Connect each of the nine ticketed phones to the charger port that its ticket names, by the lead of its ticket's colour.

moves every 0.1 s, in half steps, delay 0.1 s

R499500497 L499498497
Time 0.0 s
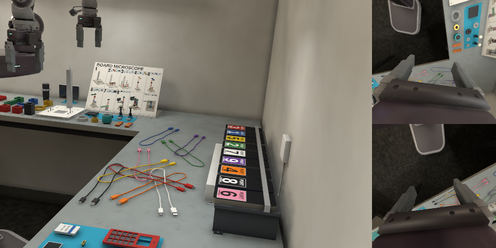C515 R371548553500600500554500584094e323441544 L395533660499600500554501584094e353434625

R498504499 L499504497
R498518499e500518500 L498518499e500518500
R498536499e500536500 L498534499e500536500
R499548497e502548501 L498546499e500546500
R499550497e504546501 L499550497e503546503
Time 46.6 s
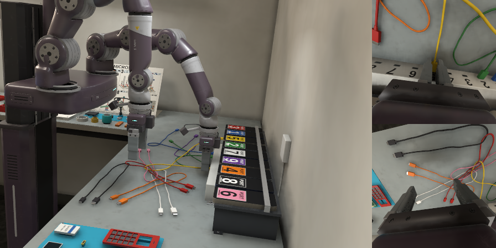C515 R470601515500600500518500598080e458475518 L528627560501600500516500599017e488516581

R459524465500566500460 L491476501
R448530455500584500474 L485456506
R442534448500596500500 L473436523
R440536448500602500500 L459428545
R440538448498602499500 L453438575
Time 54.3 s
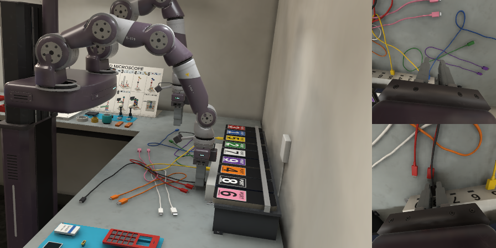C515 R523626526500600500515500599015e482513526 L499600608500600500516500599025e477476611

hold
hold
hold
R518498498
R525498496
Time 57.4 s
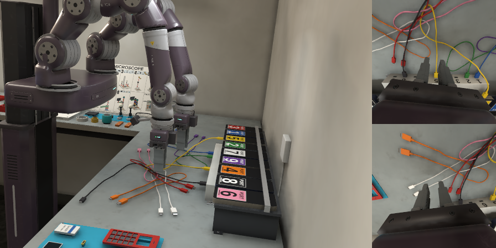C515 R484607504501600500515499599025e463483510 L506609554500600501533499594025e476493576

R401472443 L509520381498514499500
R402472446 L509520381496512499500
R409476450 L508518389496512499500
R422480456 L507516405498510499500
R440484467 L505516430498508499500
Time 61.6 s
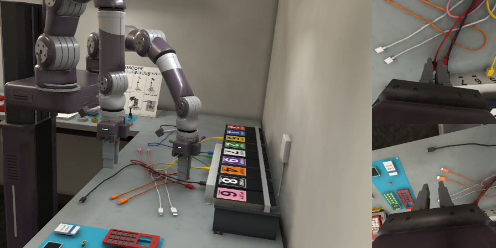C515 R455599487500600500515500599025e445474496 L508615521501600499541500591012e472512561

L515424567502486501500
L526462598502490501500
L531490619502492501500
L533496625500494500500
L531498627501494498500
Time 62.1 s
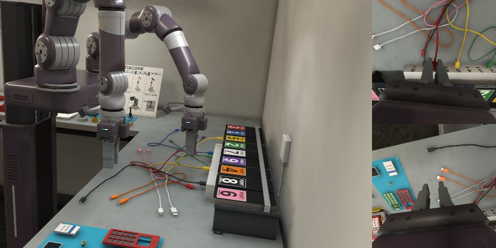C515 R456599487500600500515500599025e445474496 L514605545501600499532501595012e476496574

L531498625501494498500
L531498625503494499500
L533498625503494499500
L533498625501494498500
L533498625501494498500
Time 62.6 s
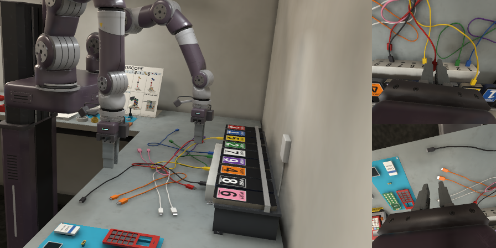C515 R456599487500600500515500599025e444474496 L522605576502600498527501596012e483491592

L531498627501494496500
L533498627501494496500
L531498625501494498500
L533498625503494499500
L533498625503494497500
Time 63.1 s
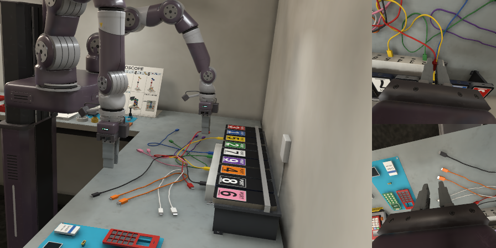C515 R456599487500600500515500599025e444474496 L530605608503600498521501598012e488490612

L533498625501494496500
L531498625501494496500
L531498625501494496500
L535504609
L536518580501496496500
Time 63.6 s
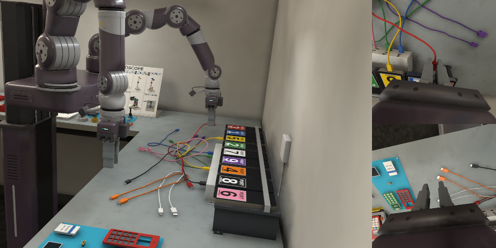C515 R456599487500600500515500599025e444474496 L538605638506600498517501599012e490495631

L539526547
L536522519501498496500
L525512502501500496500
L511504498
hold
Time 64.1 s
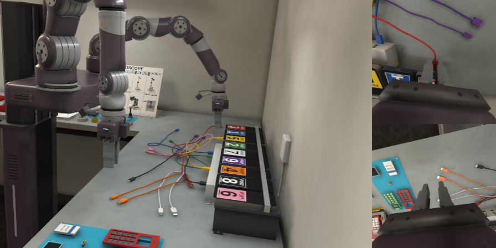C515 R456599487500600500515500599025e444474496 L545610644508600499515500599012e493503634

hold
hold
hold
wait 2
L498498499
hold
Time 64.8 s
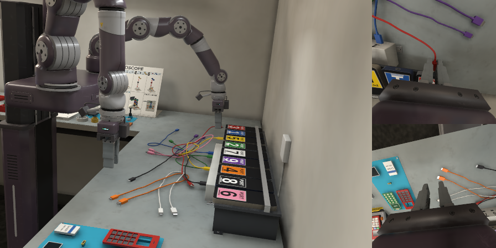C515 R456599487500600500515500599025e444474496 L545610644508600499515500599012e493503634

hold
L498498499
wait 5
L503498499
L506500496
L508500494
L508498496
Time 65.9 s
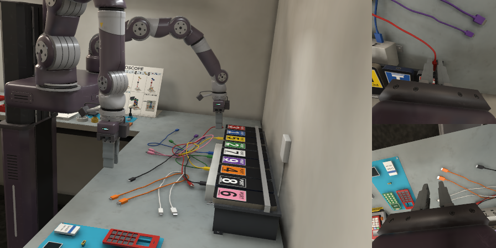C515 R456599487500600500515500599025e444474496 L546611643508600499515500599012e493504634

L507496498
L506496500
L509498499
L513500498
L516500497
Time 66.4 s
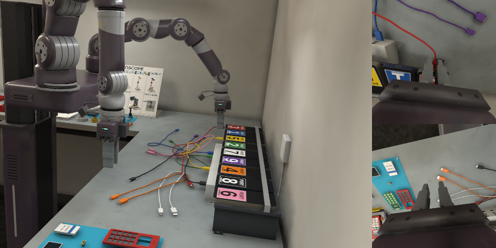C515 R455599487500600500515500599025e445474496 L548610643507600499515500599012e494506633

L518500498
hold
hold
hold
L514498496
L518498498
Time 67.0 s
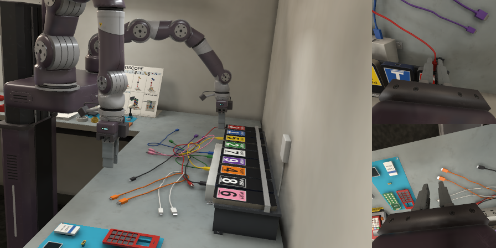C515 R455599487500600500515500599025e445474496 L549610643507600499515500599012e494507633

hold
hold
L509498499
L502498501
L498498499
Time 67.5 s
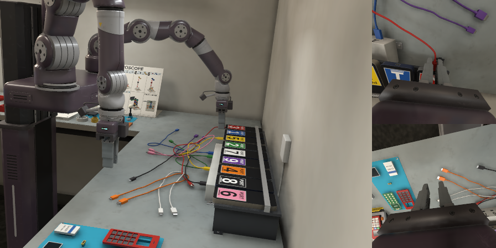C515 R455599487500600500515500599025e445474496 L549610643507600499515500599012e494506633

L494498500
hold
hold
hold
L494498500500500500510
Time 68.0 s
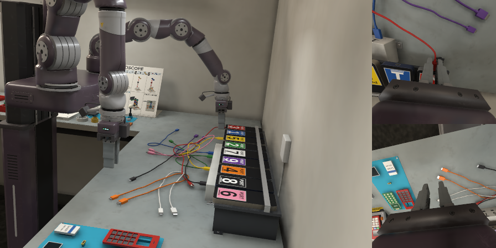C515 R456599487500600500515500599025e444474496 L549610643508600499515500599012e494505633

hold
hold
hold
L491490501499498502500
L476474502499494502500
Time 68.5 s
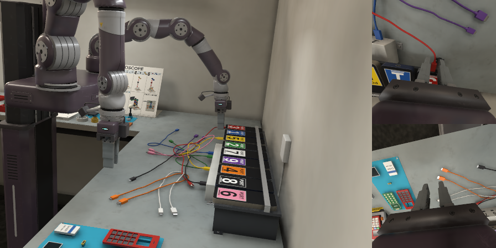C515 R456599487500600500515500599025e444474496 L548610643508600499515500599022e494505634

L451468500501474504500
L423476497500442506500
L401488492497418508506
L394494489497406508500
L393498487497400508500
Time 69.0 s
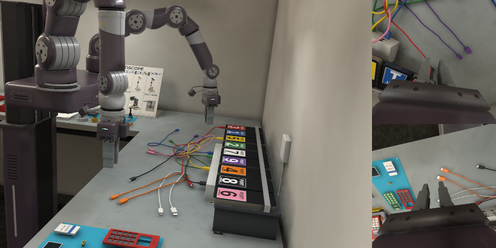C515 R455599487500600500515500599025e444474496 L528605641504600501463500593022e487491633

L393500487496398507500
L394498487496398505500
L392498488497400503500
L394498489497400501500
L394498489500400500500
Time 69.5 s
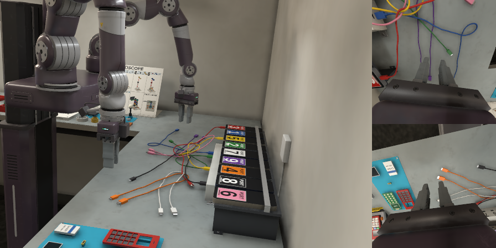C515 R456599487500600500515500599025e445474496 L501605638501600500404501529028e478482632

L398498488499404502500
L405500487497410501500
L410500490499414502500
L408500492500410500500
L408506492500410500500
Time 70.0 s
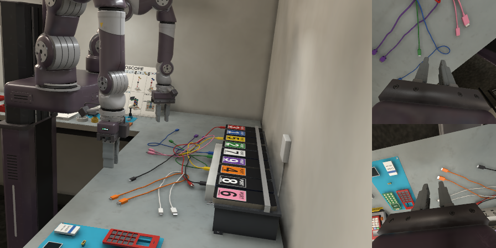C515 R456599487500600500515500599025e445474496 L477605634500600501414501449028e470478632

L427530492500422500500
L456552493499442502500
L484552499499464502500
L496538501500480500500
L498518499
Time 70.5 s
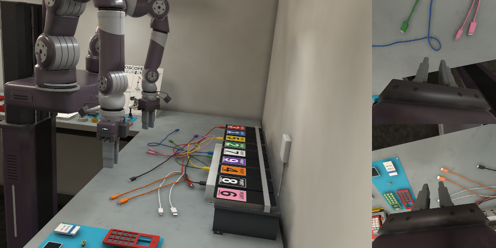C515 R456599487500600500515500599025e445474496 L467615633500600501447500416028e471488634

Le552512516
hold
Le549504517
Le549504517
Le549504517
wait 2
B500499500
B503490500
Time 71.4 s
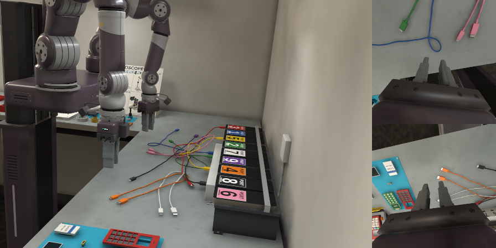C515 R456599487500600500515500599025e445474496 L467616633500600501447501415028e471489633

B507475499
B511460499
B513451499
B514448499
B512453499
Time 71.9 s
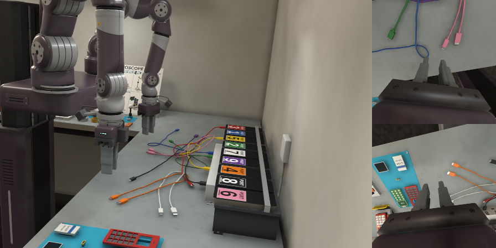C515 R457600469500600500516500599025e447474475 L469615615500600501447501415028e474488613

B509464499
B505481500
hold
hold
L500500506
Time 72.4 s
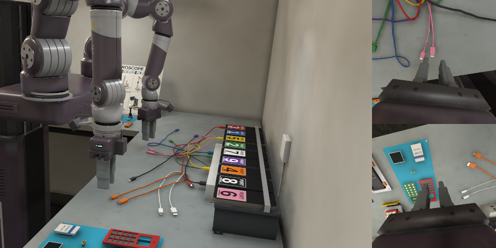C515 R459599456500600500516500599025e448473466 L471616602500600501447501415028e475489604

hold
L500498494500500500500
hold
hold
hold
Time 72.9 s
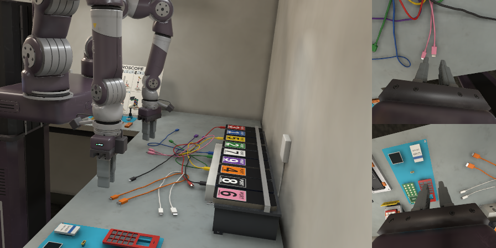C515 R459599456500600500516500599025e448474465 L471616602500600501447500415028e475489603

L508512496500494500493
L517526489500486500500
L520542486500482500500
L518552489500484500500
L511552493
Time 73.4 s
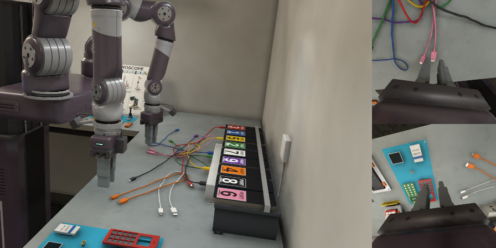C515 R459599456500600500516500599025e448474465 L474621600499600501454500411021e479494601

L503544499
L497532501499500497500
L497520501
hold
hold
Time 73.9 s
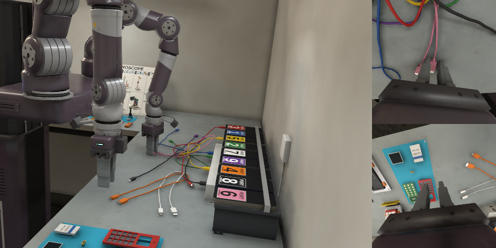C515 R459599456500600500516500599025e448474465 L475631600500600500457500410021e483505601

L503500499
L506500496
hold
L504502499
hold
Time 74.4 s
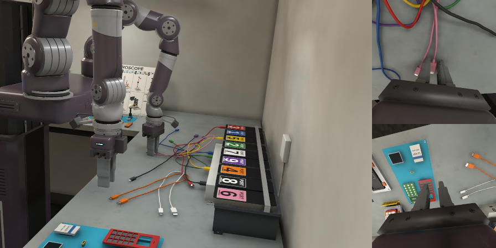C515 R459599457500600500516500599025e448474465 L476631599500600500457500410021e483504601

hold
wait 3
L503502499501500498479
hold
hold
hold
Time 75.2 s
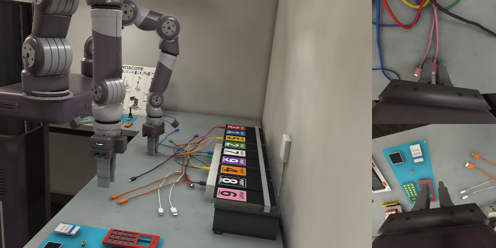C515 R459599456500600500516500599025e448474465 L476631599500600500457500410015e483504600

L502492501500502500500
L502472501500506500500
L500442500500512500500
L498410499500518500500
L506412487500538500500
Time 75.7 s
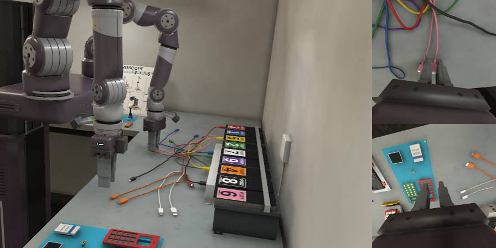C515 R459599456500600500516500599025e448474465 L477620599500600500450500413015e479493599

L527438465500566500500
L545468448500588500500
Re499500502 L552486440499596502500e521490444
L552496440500596500500
L550500441500594500500
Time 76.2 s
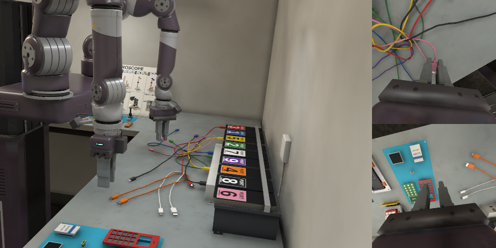C515 R459599456500600500516500599025e448474465 L486612588500600500408500461015e478485590

L547500442501594498500
L548500440501596498500
L551500437500596500500
L551500437500596500500
L550500439498596499500
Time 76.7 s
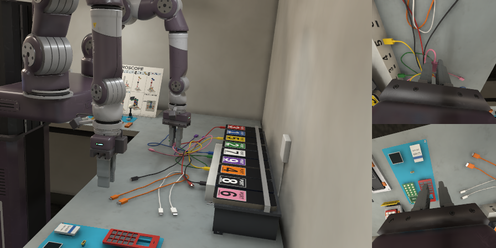C515 R459599456500600500516500599025e448474465 L501612572500600501414499551015e485487575

L550498439498596499500
L550498439498596499500
L550498439498596499500
L550504441498594499500
L549518443499590497500
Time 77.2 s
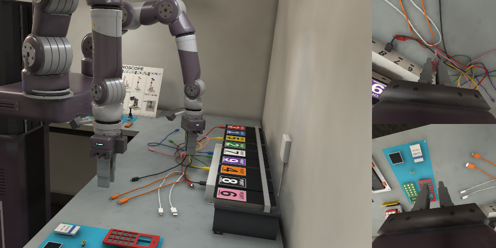C515 R459599456500600500516500599025e448474465 L515613556500600500483500599015e487492566

L538538456499570497500
L519560477501538498500
L505564491
L502550494499502496500
L502528494
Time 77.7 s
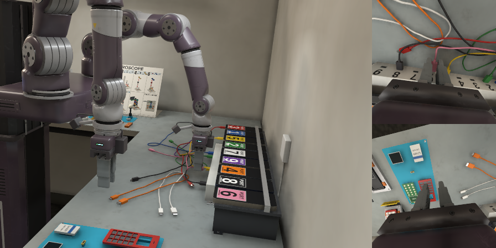C515 R459599456500600500516500599025e448474465 L520625549500600500516500599015e491504561

L501510496
L498502499498498499500
hold
hold
hold
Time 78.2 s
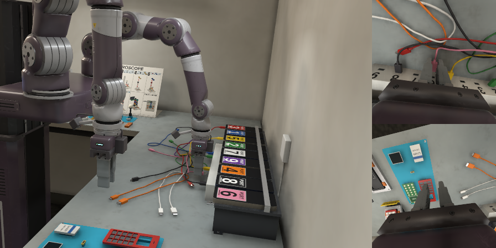C515 R459599456500600500516500599025e448474465 L521627549502600499515500599015e492507560

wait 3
L505498504
L509498505
L509498503
L506498502
L506498500
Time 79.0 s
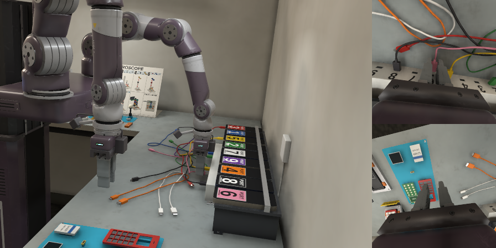C515 R459599456500600500516500599025e448474465 L522627549501600499515500599015e492507561

L506498500
L506498500
L506498500
L509498499
L511498499
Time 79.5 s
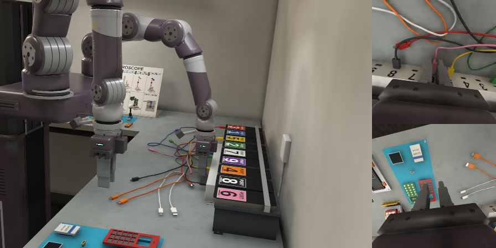C515 R459599456500600500516500599025e448474465 L524627549501600500515500599015e493508561

L515498499
L518498498
hold
hold
hold
L522498499
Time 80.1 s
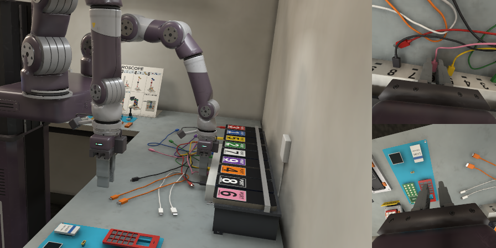C515 R459599456500600500516500599025e448474465 L525627549500600500515500599015e493509561

L527498496
L528498497
L522498497
L511498499
L502498501
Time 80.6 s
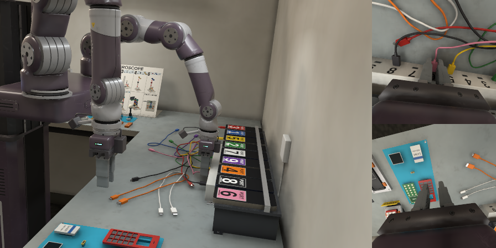C515 R458599456500600500516500599025e448474465 L526627548499600500515500599015e493510561

L497498501
L495498502
L495498502
hold
hold
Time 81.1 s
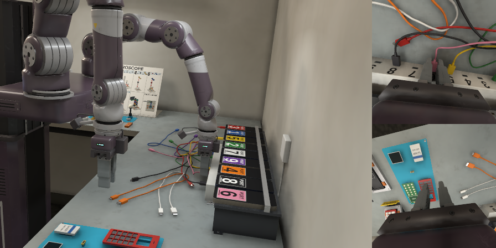C515 R459599456500600500516500599025e448474465 L526627548502600499515500599015e493509561

hold
L495498502500500500510
hold
hold
hold
L496488501
